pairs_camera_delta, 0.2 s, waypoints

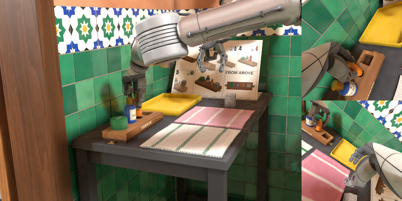R 240 -125 1356, 4 98 21, -90 -6 43, 53, tips 13 16 134, 26 85 135, 7 85 136, -11 43 71. L -48 8 1243, 5 97 24, 49 19 -85, 19, tips 16 -33 134, 26 -69 136, 6 -68 135, -11 -46 60. Base. Camera 1186, -4 -97 -22

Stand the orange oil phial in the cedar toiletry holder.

R: position x=+0 y=+0 z=+0 grip=-1 thumb thumb_x=+0 thumb_y=+0 thumb_z=+0 index index_x=+0 index_y=+0 index_z=+0 middle middle_x=+0 middle_y=+0 middle_z=+0 ring ring_x=+0 ring_y=+0 ring_z=+0 | L: position x=+0 y=+8 z=+1 rotation rx=+0.4 ry=+0.0 rz=-0.1 grip=-15 thumb thumb_x=+3 thumb_y=-26 thumb_z=-9 index index_x=-3 index_y=+17 index_z=-6 middle middle_x=+0 middle_y=+9 middle_z=-4 ring ring_x=+0 ring_y=+1 ring_z=+1 | base forward=+0 left=+0 turn_left=+0.0
